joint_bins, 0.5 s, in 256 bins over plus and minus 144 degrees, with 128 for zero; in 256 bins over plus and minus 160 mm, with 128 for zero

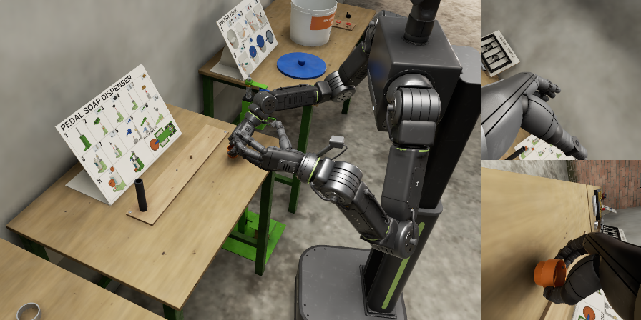R joints 14 22 -30 93 42 -48 -69, 529 -97 893, 54 -8 -84, 15 99 0, 37, tips 13 14 104, 20 64 105, 5 63 105, -9 34 48, -18 34 44. L joints -2 31 47 130 85 -53 69, 429 367 1350, 55 -82 16, -83 -56 -6, 81, tips 13 10 103, 18 -89 104, 3 -90 105, -11 -90 102, -24 -88 86. Torso joints 870. Base. Camera 409 1116 1934, 6 -74 -67, -99 -10 3

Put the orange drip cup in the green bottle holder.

117 136 135 150 125 120 138 70 128 132 127 128 127 128 128 127 127 128 129 127 128 129 127 128 128 128 128 128 128 128 255 128 128 128 128 128 128 128 128 128 128 128 128 128 128 128 128 128 128 128
